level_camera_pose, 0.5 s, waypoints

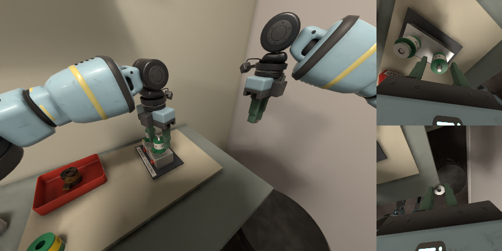R 207 175 349, 0 100 0, 83 0 56, 25. L -96 256 334, -1 100 -1, 83 0 -56, 58. Base. Camera 364, 0 51 86, 100 0 0
R552544337500600500583500556025 L476564333499600499583500444058 B500500500

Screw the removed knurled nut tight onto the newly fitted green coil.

R528545336500600500576500565015 L468548330499600499583500444058
